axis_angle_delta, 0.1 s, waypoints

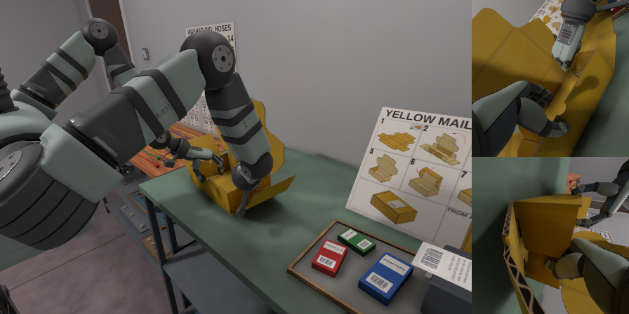R 560 -82 898, 72 -2 -69, 8 100 5, 0, tips 13 45 100, 13 53 106, 6 38 53, -8 36 47. L 486 48 922, 21 -11 -97, -89 39 -24, 52, tips 13 -7 104, 18 -71 105, 3 -71 105, -10 -72 102. Base. Camera 79 -575 1317, 58 70 -41, 75 -66 -6

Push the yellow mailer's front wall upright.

right position: -0.1 0.0 -0.8; rotation: -0.45 0.85 0.28 1.0; thumb: 0.6 2.9 -2.3; index: 1.1 -4.5 -3.2; middle: 0.0 0.0 0.0; ring: 0.0 -0.1 0.1
left position: -0.4 3.9 5.6; rotation: 0.16 0.26 -0.95 6.7; gripper: 5.1; thumb: 0.0 0.0 0.0; index: 0.0 0.0 0.0; middle: 0.0 0.0 0.0; ring: 0.0 0.0 0.0
base: 0.0 0.0 0.0
